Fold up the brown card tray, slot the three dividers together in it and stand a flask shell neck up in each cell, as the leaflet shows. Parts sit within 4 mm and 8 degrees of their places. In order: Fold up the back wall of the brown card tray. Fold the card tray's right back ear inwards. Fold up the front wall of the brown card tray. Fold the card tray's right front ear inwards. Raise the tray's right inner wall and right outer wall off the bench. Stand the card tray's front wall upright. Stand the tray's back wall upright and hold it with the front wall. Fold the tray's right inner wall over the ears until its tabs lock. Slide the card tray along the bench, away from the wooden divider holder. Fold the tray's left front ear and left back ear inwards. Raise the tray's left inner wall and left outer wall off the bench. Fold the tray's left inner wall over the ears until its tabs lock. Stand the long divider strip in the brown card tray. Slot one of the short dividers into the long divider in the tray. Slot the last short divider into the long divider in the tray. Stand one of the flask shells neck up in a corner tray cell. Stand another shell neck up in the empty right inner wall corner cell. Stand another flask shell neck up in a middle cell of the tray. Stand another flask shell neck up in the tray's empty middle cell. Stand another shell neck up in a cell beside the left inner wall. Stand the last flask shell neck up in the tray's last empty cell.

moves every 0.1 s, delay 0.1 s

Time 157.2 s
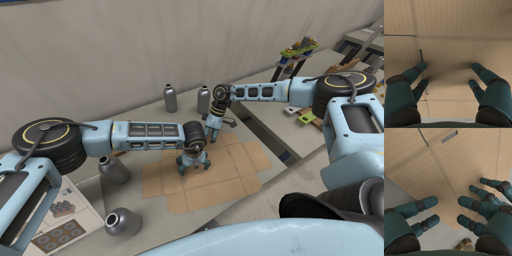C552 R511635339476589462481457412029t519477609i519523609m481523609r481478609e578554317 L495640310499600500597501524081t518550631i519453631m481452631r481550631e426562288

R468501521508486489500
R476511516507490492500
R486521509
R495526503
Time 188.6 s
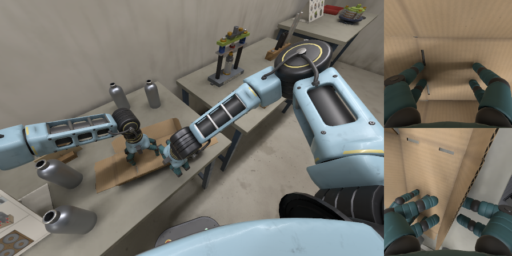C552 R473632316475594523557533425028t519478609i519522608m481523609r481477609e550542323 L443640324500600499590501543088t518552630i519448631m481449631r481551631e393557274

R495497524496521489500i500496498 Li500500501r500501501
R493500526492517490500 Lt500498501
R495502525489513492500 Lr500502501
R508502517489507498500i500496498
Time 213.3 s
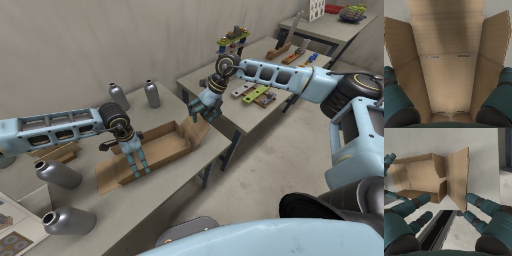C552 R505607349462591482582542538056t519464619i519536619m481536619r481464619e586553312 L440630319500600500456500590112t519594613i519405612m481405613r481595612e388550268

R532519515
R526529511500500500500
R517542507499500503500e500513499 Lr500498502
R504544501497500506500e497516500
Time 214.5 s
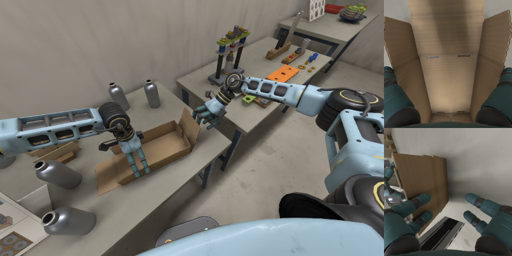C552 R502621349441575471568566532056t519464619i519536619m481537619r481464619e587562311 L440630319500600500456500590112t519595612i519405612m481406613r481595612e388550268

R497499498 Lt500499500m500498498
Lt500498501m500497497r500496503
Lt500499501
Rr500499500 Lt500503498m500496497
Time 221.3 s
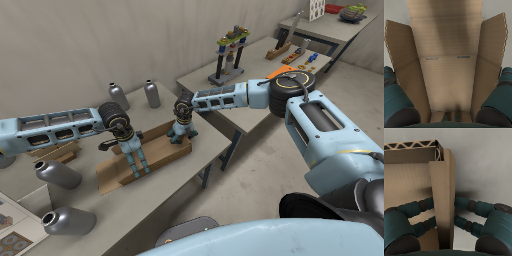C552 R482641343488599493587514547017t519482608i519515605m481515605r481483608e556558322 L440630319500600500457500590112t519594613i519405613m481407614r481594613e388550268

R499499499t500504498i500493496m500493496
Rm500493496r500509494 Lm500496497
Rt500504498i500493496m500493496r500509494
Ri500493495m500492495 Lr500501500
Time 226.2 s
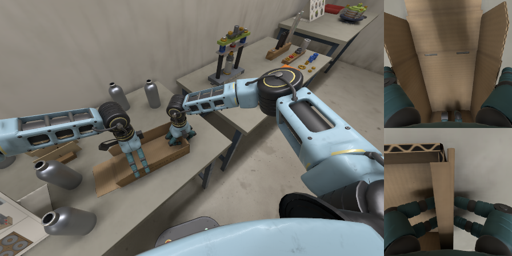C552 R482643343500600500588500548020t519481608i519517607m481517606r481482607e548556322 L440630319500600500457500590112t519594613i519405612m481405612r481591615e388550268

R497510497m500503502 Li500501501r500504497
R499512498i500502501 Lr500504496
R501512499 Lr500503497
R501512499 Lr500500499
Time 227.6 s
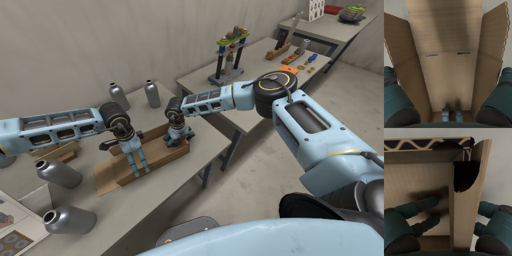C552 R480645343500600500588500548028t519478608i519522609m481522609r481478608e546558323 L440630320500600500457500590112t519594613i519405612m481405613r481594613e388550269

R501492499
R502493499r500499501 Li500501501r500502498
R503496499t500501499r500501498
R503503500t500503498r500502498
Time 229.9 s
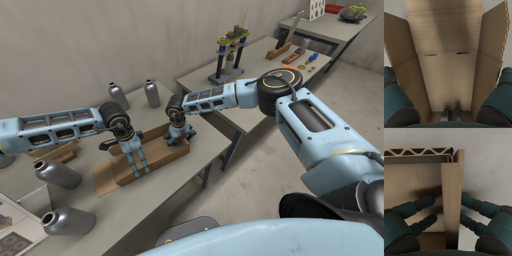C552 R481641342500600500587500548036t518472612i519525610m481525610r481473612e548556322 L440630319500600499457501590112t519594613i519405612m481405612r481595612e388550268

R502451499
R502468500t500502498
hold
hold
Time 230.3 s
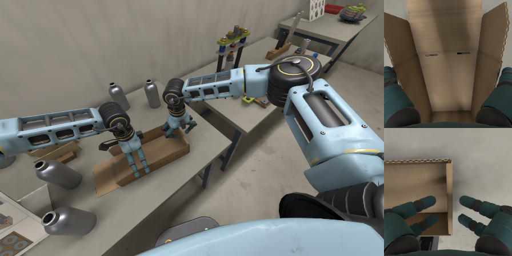C552 R481626343500600500588500548035t518474610i519525609m481525610r481474610e552549323 L440630319500600500457500590112t519594613i519405612m481405613r481595613e388550268

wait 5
Lr500499500
R501499499
hold
hold
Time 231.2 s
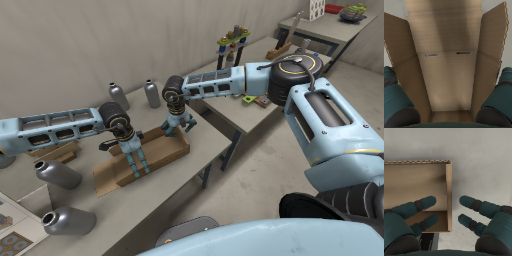C552 R481625343501600500588500548034t518475610i519525609m481525610r481475610e552548322 L440630319500600500457500590112t519594613i519405612m481405612r481592615e388550268

Lr500503497
Lr500504496
Lr500505496
Rt500495507i500505507m500505507r500495507 Li500501501r500505495
Rt500483517i500518517m500518517r500483517 Lr500504496
Rt500470520i500532521m500532521r500468521 Lr500500499
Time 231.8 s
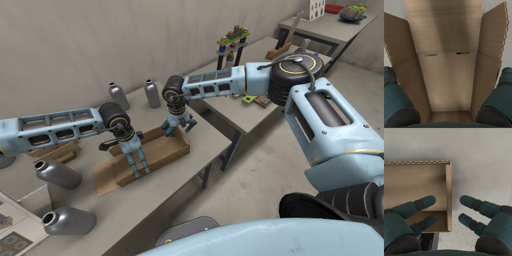C552 R481625343501600500588500548039t519472614i519527613m481528613r481472613e552548322 L440630319500600500457500590112t519594613i519405612m481405612r481595613e388550268

Rt500467514i500532516m500532516r500469516 Lr500501499
Rt500478506i500526506m500526506r500474506 Li500502501
Rt500488501i500514501
Lr500502498
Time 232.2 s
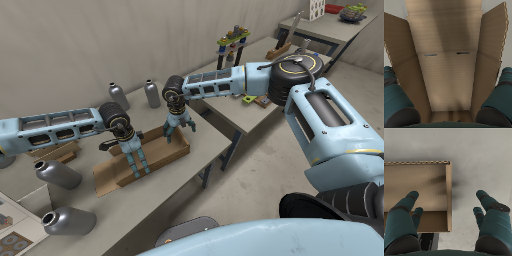C552 R481625343501600500588500548109t518437632i519562631m481562632r481438632e552548322 L440630319500600499457501590112t519594613i519407614m481405613r481594613e388550268

Li500499499r500502498
R500499499500502500500t500506500i500493500m500494500r500507500 L500499500i500497498
R500493499500512500500t500512500i500488500m500488500r500513500 L500490500i500497497
R499486498500525500500i500488500m500488500r500512500e499489499 L500480500i500498498
R496478496500540500500i500496500m500495500r500504500e497487499 L497473504501496500500r500501499
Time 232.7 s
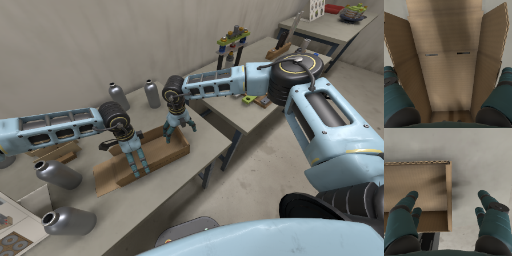C552 R481624343501600500589500546104t518440632i519560632m481561631r481440631e552548322 L440630319500600499457501590112t519594613i519406613m481405613r481594613e388550268

R492475494500550500500t500508501i500486502m500486502r500514502e493486499 L493474507501492500500i500499499
R486478490500556500500t500503500i500497500m500497500r500503500e488489499 L493482507
R480485488500558500500t500511501i500482501m500482501r500518501e483489498 L495490505500495500500i500499499
R478498486500559500500t500499499i500503499m500503499r500497499e479497499
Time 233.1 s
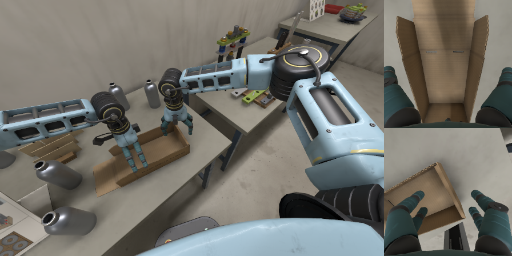C552 R479617341500600500600500498083t518450632i519549633m481549632r481452632e551543322 L438622321500600500451500587112t519594613i519406613m481405613r481594613e387546267

R479510487500560500500t500509500i500487500m500486500r500514500e478501499
R484521489500560500500t500495499i500508499m500508499r500492499
R490528492501557500500i500507499r500493499
R496535496501541500500
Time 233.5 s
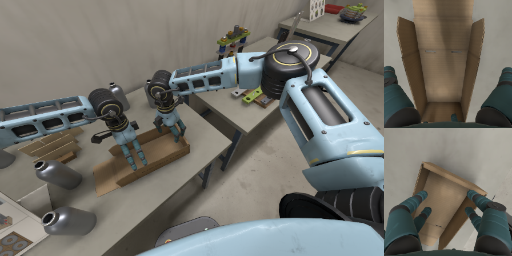C552 R472619337500600499577499437071t518455632i519542633m481542632r481459632e544542322 L438621321500600500450500587112t519594613i519406613m481405613r481594613e387546267

R499540497m500505499
R500541499500509501500i500502499
R501539499
R501532499
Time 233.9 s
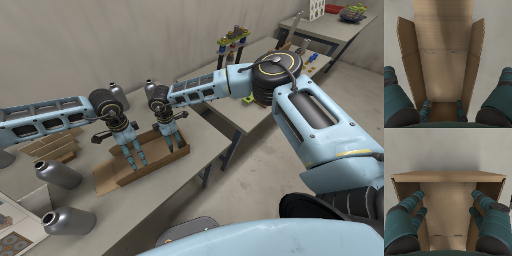C552 R471631336500600500550500413086t518449631i519551631m481551631r481449631e541548322 L438621321500600500450500587112t519594613i519406613m481405613r481594613e387546267

R501525499
R501517499
R501511499
R501508499
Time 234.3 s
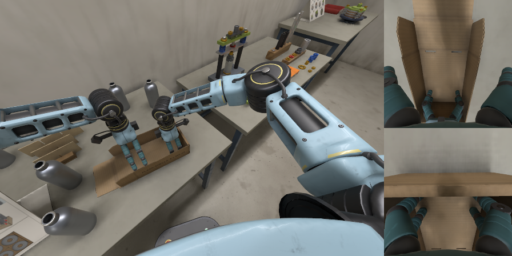C552 R471640336500600500549500413087t518449631i519552631m481552631r481449631e539553322 L438621321500600500450500587112t519594613i519406613m481405613r481594613e387546267

hold
R501508499
Rr500499500
Rt500499500 L500500500
hold
Ri500500501
hold
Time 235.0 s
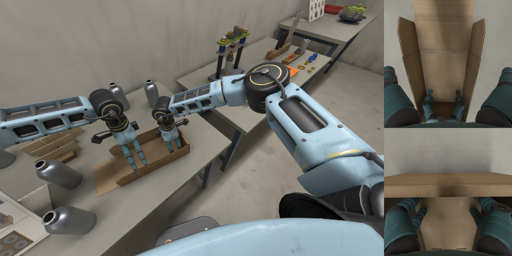C552 R471640337500600500549500413087t518449631i519552631m481552631r481449631e539553322 L437621322500600500450500587112t519594613i519406613m481405613r481594613e387546268

hold
Ri500499501 L500499500
Rr500498500
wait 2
R501511499
R501513499t501498500
R504513501
R507513504m500500501
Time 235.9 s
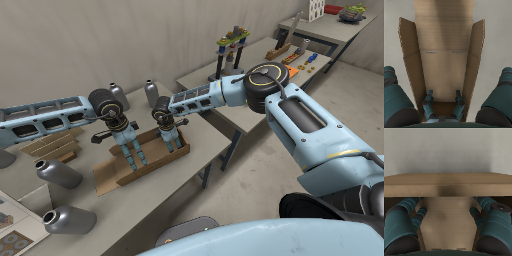C552 R470640337500600500549500413087t519449631i519552631m481552631r481449631e538553323 L437621322500600500450500587112t519594613i519406613m481405613r481594613e387546268

R514513509
R521513515
R528513519
R531513521m500497501
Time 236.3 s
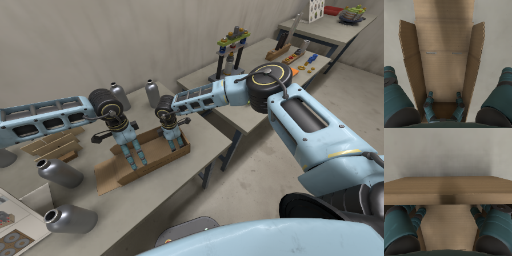C552 R474640340500600500549500413091t519447631i519554631m481554631r481447631e541554324 L438621322501600500450500587112t519594613i519406613m481405613r481594613e388546269

R531513521t500502500m500497500r500502500
R530513521t500507501i500490501m500491501r500509501
R530513521t500511501i500483501m500484501r500516501
R530513520t500512501i500481501m500482501r500517501
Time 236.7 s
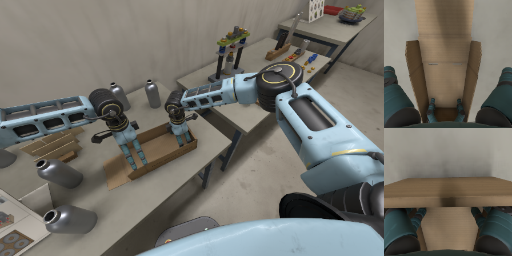C552 R481640346499600500549500413091t518447631i519555630m481554631r481448631e547553324 L438621322500600500450500587112t519594613i519406613m481405613r481594613e388546269

R527513518t501508501i500486501m500486501r500511501
R523513515t501502501i500492501m500493501r500504501
R514513508t500499501i500497501m500496501r500501501
Rt500498500i500499501m500499501r500499500
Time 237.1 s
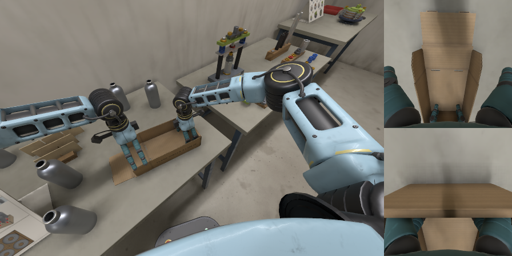C552 R487640351499600500549500413077t519454631i519547631m481547631r481455631e551553324 L438621322500600500450500587112t519594613i519406613m481405613r481594613e387546269

R507513502i500500501m500500501r500498500
R505512501t500497500i500501501m500501501r500497500
Rr500496500
Rt500497500i500502500m500502500
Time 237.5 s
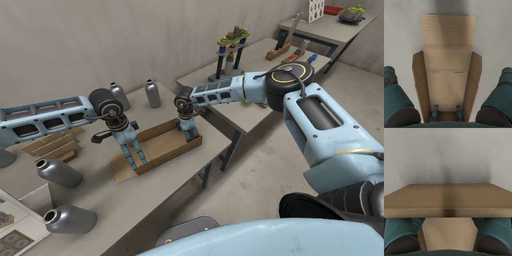C552 R488640351500600500549500413078t518453631i519547631m481547631r481455631e552553324 L438621322500600500450500587112t519594613i519406613m481405613r481594613e388546269

hold
R505512501500499500500t500496500i500503500r500496500
hold
Rm500503500r500495500
R504507500
R502499500
R497495496
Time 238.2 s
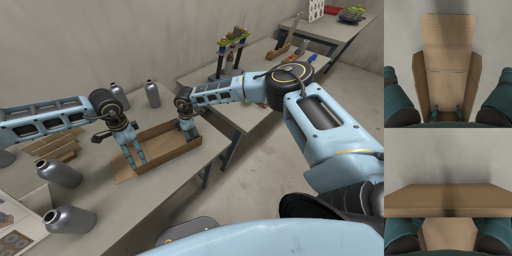C552 R488640351500600500549500413080t518451631i519547631m481548631r481454631e552553324 L438621322500600500450500587112t519594613i519406613m481405613r481594613e388546268

R490493489500500500500
R487496485500501500500
R490502487t500499500i500502500m500502500r500497500
R495509492i500502500r500498500
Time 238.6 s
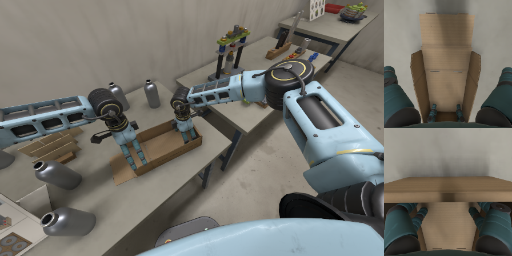C552 R485638347500600500549500413084t518449631i519549631m481550631r481450631e551552322 L438621321500600500450500587112t519594613i519406613m481405613r481594613e387546266

R499513497
R501512499e495505500
R501513499i500501500e494505500
R502513500
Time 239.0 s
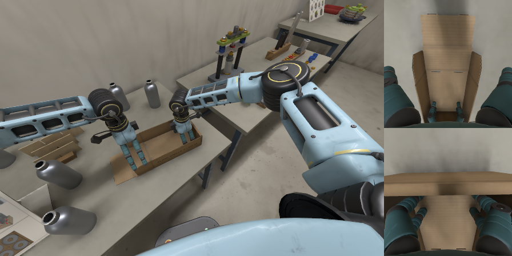C552 R484640347500600500549500413086t518449631i519551631m481551631r481449631e549553323 L437621322500600500450500587112t519594613i519406613m481405613r481594613e387546268

R504513502r500499500
R509513506
R516513511t500499500m500500501
R520513515i500501501r500498500
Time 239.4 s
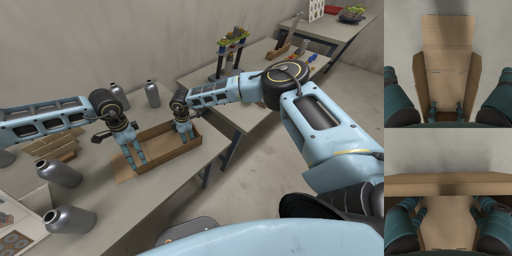C552 R485640348500600500549501413086t518450631i519552630m481552631r481449631e549552324 L438621322500600500450500587112t519594613i519406613m481405613r481594613e388546269

R521513516
R519513513t501499500
Ri500497501m500496501
R509512503
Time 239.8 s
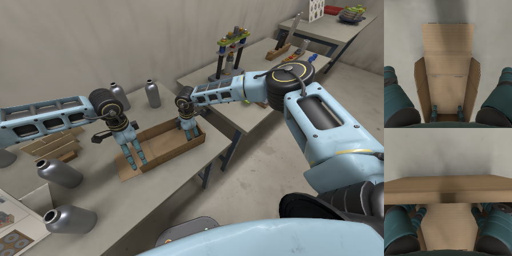C552 R489640352500600500549500413092t518448631i519555630m481555631r481448631e552553324 L438621322500600500450500587112t519594613i519406613m481405613r481594613e388546269

R505511500i500495502m500494502
R503511499t501501501i500494502r500501501
Rt501502501i500494502m500493502r500502501
Ri500493501
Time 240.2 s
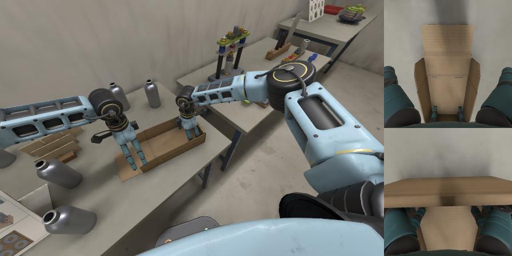C552 R490640352500600500549500413092t519446631i519555631m481554631r481446631e553553324 L437621322500600500450500587112t519594613i519406613m481405613r481594613e387546268

Rt501503501i500493501m500493501r500503501
Ri500492501m500492501r500504501
Rt501504501
R502511500t501505501i500492501m500492501r500505501 L501502501
Ri500491501m500491501r500506501 L501510500
Rt500506501 L502520500499500501500
Ri500490502m500490502r500507501 L502528500
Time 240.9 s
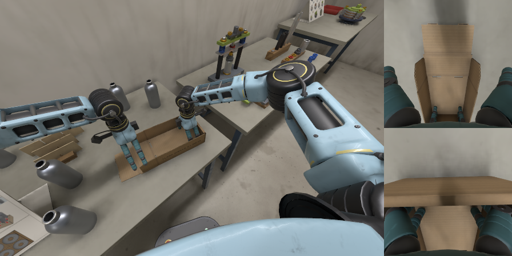C552 R490640352500600500549500413092t519446631i519554631m481554631r481446631e552553324 L437621322500600500450500587112t519594613i519406613m481405613r481594613e387546268

Rt500507501i500489502 L501529500
Rm500489502r500508501 L501521500e503505503
Rt500507501i500488502
Rt500507501i500487502m500488502 L501504500
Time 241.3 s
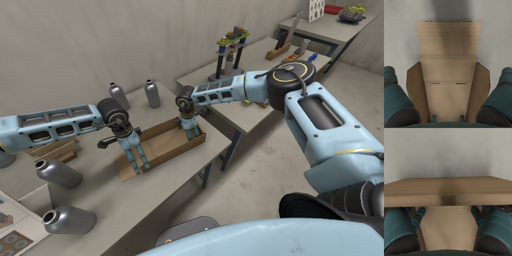C552 R490640352500600500549500413092t519447631i519555631m481554631r481446631e552552323 L438630322499600499450500587112t519594613i519406613m481405613r481594613e389550270

Rt500508501m500487502r500508501
Ri500486502r500509501
Ri500485502m500486502
hold
Rt500508502i500485502m500485502r500509502
L501500502
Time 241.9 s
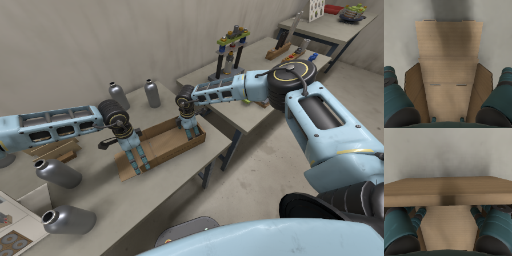C552 R490639352500600500549500413088t519448631i519553631m481553631r481449631e553552324 L438630322499600500450500587112t519594613i519406613m481405613r481594613e389549270

Ri500486501
Ri500486501m500486501
Rr500507501 L500501501
hold
Rt499507500
hold
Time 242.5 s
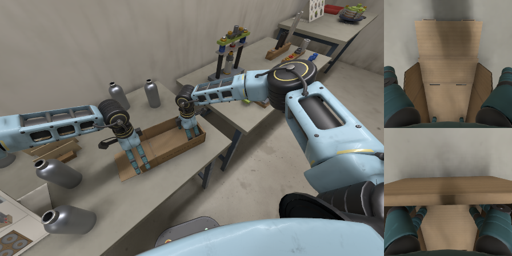C552 R490639352500600500549500413086t519449632i519550631m481551631r481449631e553552324 L438630322499600500450500587112t519594613i519406613m481405613r481594613e389549270

L500500500t500487509i500513509m500514509r500487509
Rt500505501i500489502m500488502 L498500499
Rt500504501 L497499499t500487508i500513508m500513508r500487508
Rt500503501m500489502 L497499500t500489507i500511507m500498499r500501500
Rr500506501 L498498501t500489507i500510506m500495497r500504498
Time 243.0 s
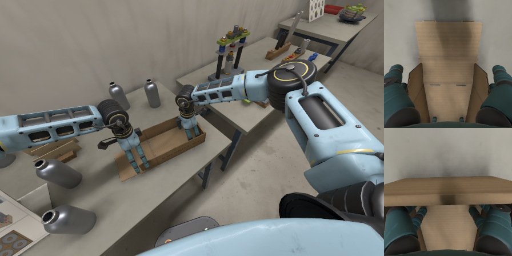C552 R489639352500600500549500413083t518451631i519550631m481550631r481449631e552552324 L437630322499600500450500587112t519582621i519418621m481416620r481585620e389549270

Rt500502500i500490501m500490501 L499498501t500487508i500513508
L500497501t500487505i500513506
Rt500501500i500491501 Lt500488503i500512504r500502498
Rm500491502 L501498501t500490501i500511502r500502498
